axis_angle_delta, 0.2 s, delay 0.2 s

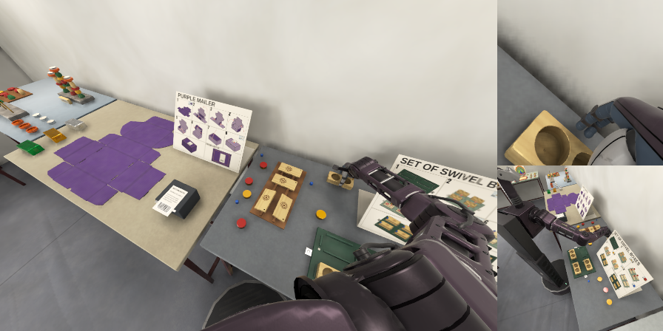R 411 -584 34, 0 0 -100, 68 -73 -1, 70, tips 12 -2 104, 20 80 106, 6 80 105, -9 34 55, -18 33 50. Base. Camera 124 -30 645, 62 -22 -75, -33 -94 0

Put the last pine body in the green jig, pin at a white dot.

position: 0.0 0.0 -1.2; rotation: -0.65 -0.75 -0.11 0.3; index: 0.0 0.0 0.0; middle: 0.0 0.0 0.0; ring: 0.0 0.0 0.0; little: 0.0 0.0 0.0
base: 0.0 0.0 0.0
